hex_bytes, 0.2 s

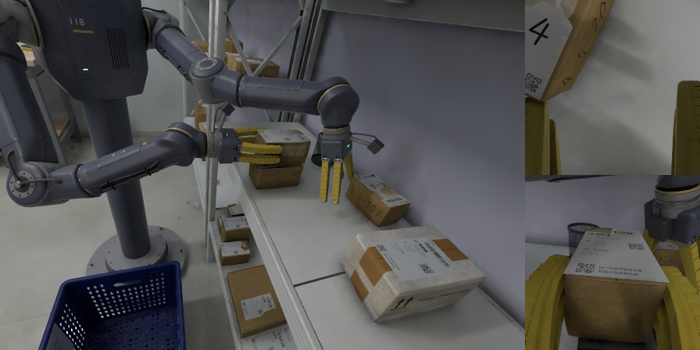R 72 293 582, 94 3 33, 33 0 -94, 78. L 266 364 507, 30 93 -19, -55 0 -84, 110. Camera 1395, 9 56 82, 99 -15 0

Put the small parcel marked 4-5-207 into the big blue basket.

8008007FF80080080055D7FB88C7F97FF7F783A002
